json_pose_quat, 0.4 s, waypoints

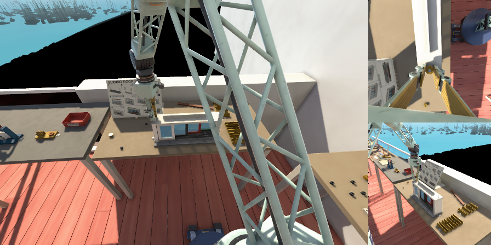R 728 351 217, 0 0 -100, -98 18 0, 26. Base. Camera 62 205 783, 72 -5 -69, -7 -100 0
{"arm": {"position": [0.728, 0.351, 0.217], "rotation": [0.000, 0.639, -0.769, -0.001], "gripper": 0.026}, "base": [0.000, 0.000, 0.000]}

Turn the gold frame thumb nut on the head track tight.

{"arm": {"rotation": [0.000, 0.368, -0.930, -0.001], "gripper": 0.000}}
